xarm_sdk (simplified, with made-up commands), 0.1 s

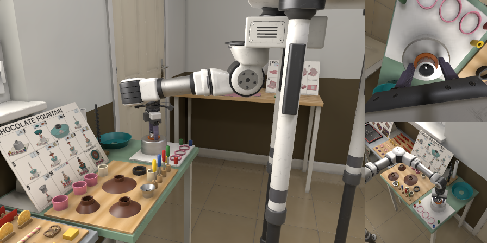R 667 -300 88, 0 0 -100, -61 79 0, 61. Base. Camera 176 947 562, 26 -92 -29, -96 -27 0
arm.set_servo_cartesian([667.0, -300.2, 88.2, 179.9, -0.2, -142.6])
arm.set_gripper_position(469)
base.move(0.0, 0.0, 0.0)

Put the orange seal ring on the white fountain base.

arm.set_servo_cartesian([667.1, -300.3, 87.4, 179.8, -0.3, -142.7])
arm.set_gripper_position(527)
